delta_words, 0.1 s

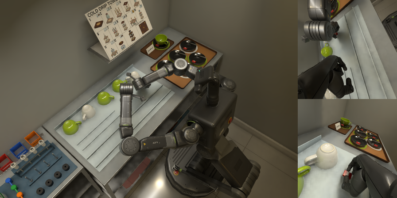R -54 1250 1006, -23 95 19, 63 0 77, 5, tips 18 31 107, 18 60 109, 6 43 70, -10 40 62, -22 39 56. L -145 1128 725, -32 87 -37, -21 -44 -87, 13, tips 17 -27 107, 17 -67 108, 6 -43 74, -10 -40 66, -21 -39 60. Base. Camera 1284, 0 81 58, 100 0 0

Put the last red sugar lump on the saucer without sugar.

R right 7 up 36 away 7 tipaway 0 close 5t500502498i500496498m500500499r500501499l500501498 L right 0 close 1t500500499i500500500m499500500r500500500l500500500
